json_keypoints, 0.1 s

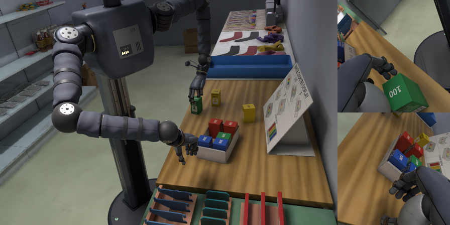R 454 -53 131, 5 7 -100, -36 93 5, 39, tips 15 19 124, 21 74 125, 4 74 125, -12 74 122, -21 38 54. L 93 385 87, 0 0 -100, -27 96 0, 68, tips 15 -6 124, 24 -88 125, 6 -88 125, -10 -40 66, -21 -39 60. Base. Camera 1106 -624 825, -68 54 -49, 67 74 -12
{"right": {"points": [448.6, -61.2, 250.5, 464.9, -80.3, 129.4, 443.5, -25.0, 132.4], "thumb": [14.9, 19.3, 124.4], "index": [20.7, 73.9, 125.3], "middle": [4.1, 73.5, 125.3], "ring": [-11.9, 74.0, 121.7], "little": [-21.1, 37.6, 54.4]}, "left": {"points": [93.7, 384.4, 207.1, 81.5, 426.7, 87.2, 105.4, 342.3, 87.0], "thumb": [15.4, -5.5, 124.2], "index": [23.6, -87.9, 125.2], "middle": [6.1, -88.5, 125.1], "ring": [-9.9, -39.8, 66.3], "little": [-21.1, -39.0, 59.7]}, "base": [0.0, 0.0, 0.000]}

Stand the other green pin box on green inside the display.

{"right": {"points": [448.7, -61.3, 250.3, 464.9, -80.4, 129.3, 443.6, -25.1, 132.2], "thumb": [14.8, 18.7, 124.4], "index": [20.7, 74.2, 125.3], "middle": [4.2, 73.5, 125.4], "ring": [-12.0, 73.7, 121.8], "little": [-21.1, 37.6, 54.3]}, "left": {"points": [93.2, 384.3, 206.7, 81.5, 425.4, 86.8, 104.6, 343.5, 86.7], "thumb": [15.5, -8.4, 124.2], "index": [23.6, -85.0, 125.2], "middle": [6.1, -86.1, 125.1], "ring": [-9.9, -39.9, 66.3], "little": [-20.9, -38.9, 59.7]}}
